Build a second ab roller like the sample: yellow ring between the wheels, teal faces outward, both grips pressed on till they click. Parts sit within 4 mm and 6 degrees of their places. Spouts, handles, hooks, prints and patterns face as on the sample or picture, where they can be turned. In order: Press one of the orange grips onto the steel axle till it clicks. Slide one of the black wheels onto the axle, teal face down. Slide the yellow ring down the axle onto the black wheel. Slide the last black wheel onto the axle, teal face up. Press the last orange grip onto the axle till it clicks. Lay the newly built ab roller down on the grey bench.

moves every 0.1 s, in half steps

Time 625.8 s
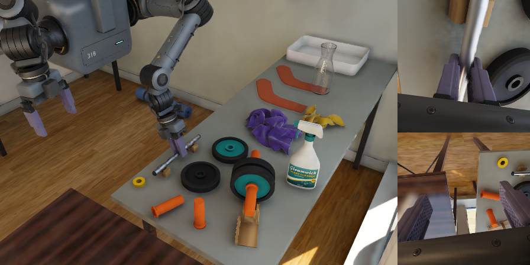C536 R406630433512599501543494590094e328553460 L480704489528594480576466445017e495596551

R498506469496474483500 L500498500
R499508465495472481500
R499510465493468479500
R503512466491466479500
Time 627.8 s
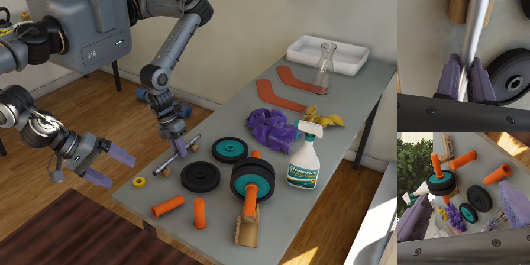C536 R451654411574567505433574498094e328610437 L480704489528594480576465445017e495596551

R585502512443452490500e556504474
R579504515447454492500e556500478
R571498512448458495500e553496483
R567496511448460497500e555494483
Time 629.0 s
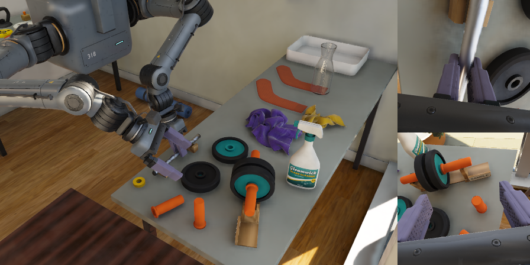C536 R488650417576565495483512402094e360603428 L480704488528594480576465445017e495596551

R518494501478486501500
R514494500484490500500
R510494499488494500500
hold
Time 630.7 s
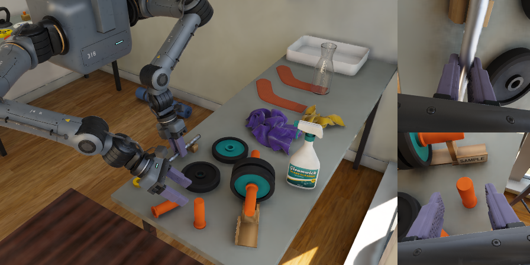C536 R488682417576564492490500401058e363612428 L480704489528594480576466445017e495596551

R506580499
R514558498
R518538499
R512518500
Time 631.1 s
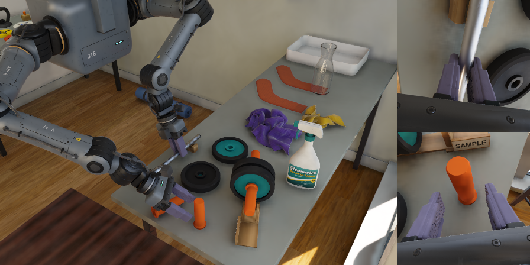C536 R491695417576564492490500401058e369618428 L480704489528594480576465445017e495596551

hold
hold
R510512497
R523526495
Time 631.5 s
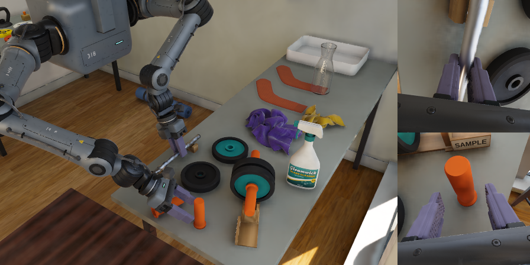C536 R492697417576564492489500401058e371619429 L480704488528594480576466445017e495596551

R529534496
R529532496e542512506
R523526497
R517516496
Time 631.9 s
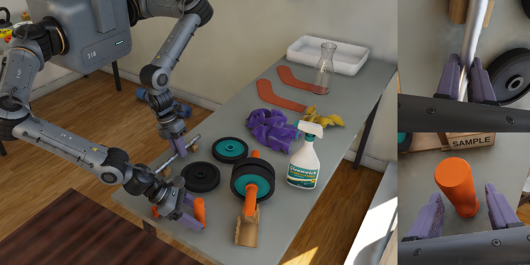C536 R498704416576564492490500401058e379622430 L480704489528594480576465445017e495596551

R506510499
hold
hold
R500500500500500500460
R500500500500500500460
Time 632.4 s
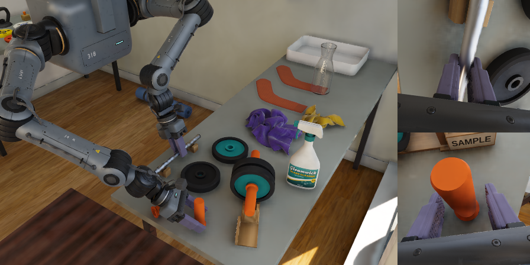C536 R499705416576564492490500401058e380623430 L480704489528594480576466445017e495596551

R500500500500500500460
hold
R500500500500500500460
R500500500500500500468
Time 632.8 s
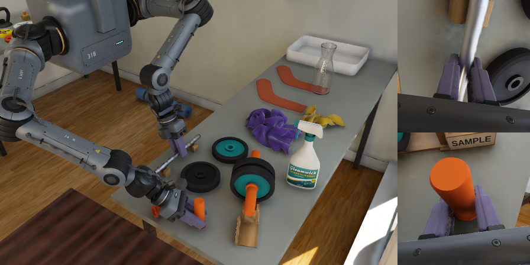C536 R499705416576564492490500401031e380623430 L480704489528594480576466445017e495596551

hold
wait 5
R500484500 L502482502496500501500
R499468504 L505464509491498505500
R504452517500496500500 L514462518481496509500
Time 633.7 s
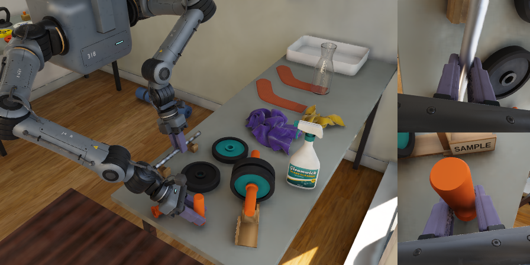C536 R499700417576564492490500401032e379622430 L480699490526593475578465448017e498593554

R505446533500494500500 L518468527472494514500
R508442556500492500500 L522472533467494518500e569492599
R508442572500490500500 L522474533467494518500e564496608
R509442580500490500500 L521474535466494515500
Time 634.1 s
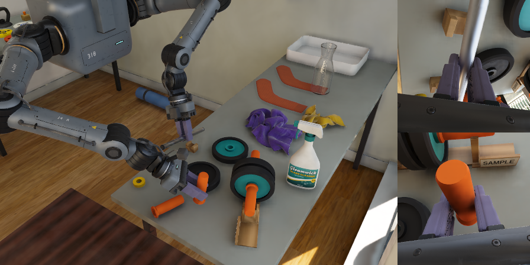C536 R500689428577564496496500400031e376616429 L485694496517588456584463459017e512591575

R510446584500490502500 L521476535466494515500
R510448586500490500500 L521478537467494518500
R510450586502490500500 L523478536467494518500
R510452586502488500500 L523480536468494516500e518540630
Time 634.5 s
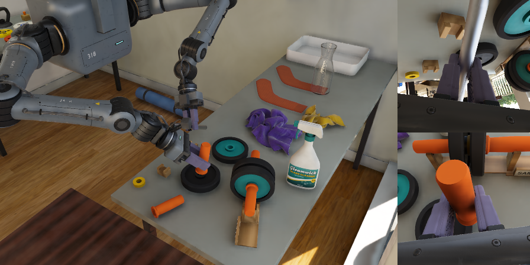C536 R502676449577564503504500400031e378611429 L490688505509574433591466474017e522598603

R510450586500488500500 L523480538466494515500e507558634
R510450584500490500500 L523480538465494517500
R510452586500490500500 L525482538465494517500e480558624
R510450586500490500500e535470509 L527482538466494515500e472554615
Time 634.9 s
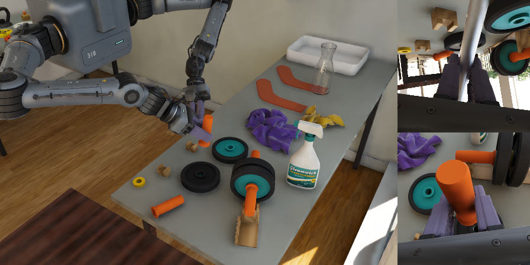C536 R505665468576564509512500401031e384606430 L496684514504555417595473487017e521610632

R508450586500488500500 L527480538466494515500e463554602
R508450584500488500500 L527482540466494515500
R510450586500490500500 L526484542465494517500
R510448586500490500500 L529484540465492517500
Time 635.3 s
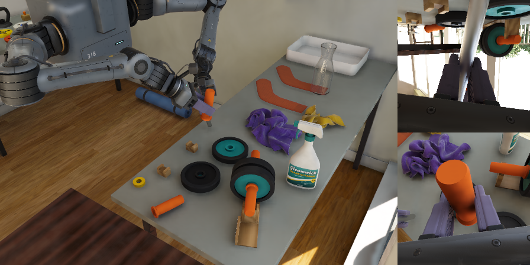C536 R506655485575564515520500402031e392600432 L501681522503535406598482496017e513619652

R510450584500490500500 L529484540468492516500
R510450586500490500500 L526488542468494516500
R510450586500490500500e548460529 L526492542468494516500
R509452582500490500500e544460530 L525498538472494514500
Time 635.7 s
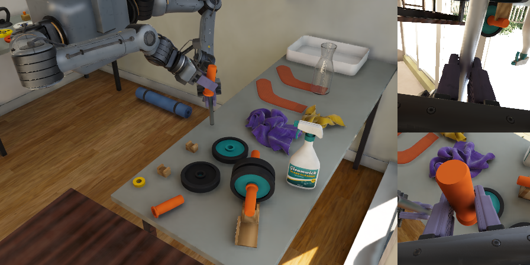C536 R508644505574564521527500404031e403592438 L507678531505511401600494505017e508623659

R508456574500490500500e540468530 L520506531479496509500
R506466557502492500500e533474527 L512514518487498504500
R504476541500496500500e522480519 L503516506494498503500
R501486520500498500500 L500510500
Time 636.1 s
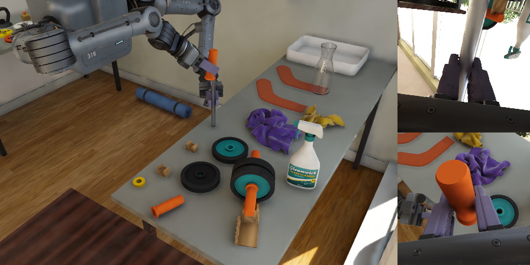C536 R510636518573564525532500405031e411586444 L510680536507500400600500507017e507627659

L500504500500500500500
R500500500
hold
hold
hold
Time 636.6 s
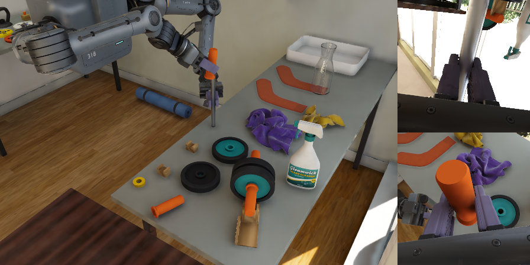C536 R510635519573564525533500405031e411586444 L510681536507500400600500507017e507627658

R503498519503500494500 L500502498
R506496541503500490500 L500504498
R507494562506500487500
R508492574506500485500
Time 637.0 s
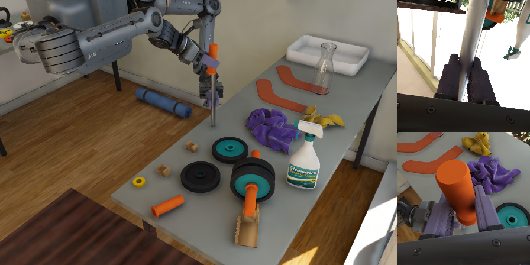C536 R511635527576559527533501406031e415587447 L510681536507500400600500507017e507627658

R506496572506500485500
R506500559506500487500
R505510537
R501518518
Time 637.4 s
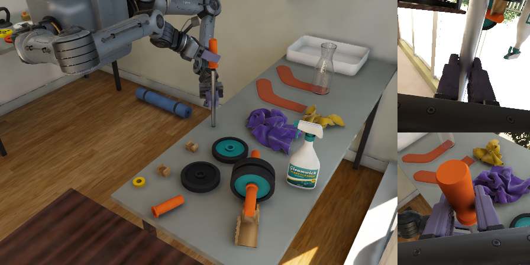C536 R512636540581551529533501405031e423590452 L510681536507500400600500507017e507627658

R499522504
R500524500
R500530500
R500540500e502516498
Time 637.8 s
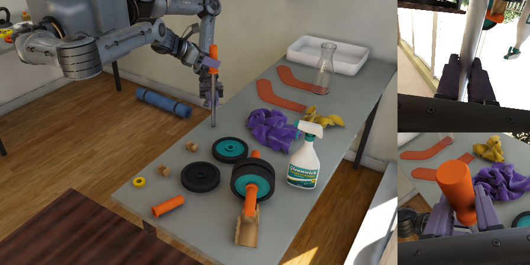C536 R512641540581551529533501405031e424594452 L510681536507500400600500507017e507627658

R500556500e506530499
R500568500e506546497
R498570502e505548497
R498562500e505540497
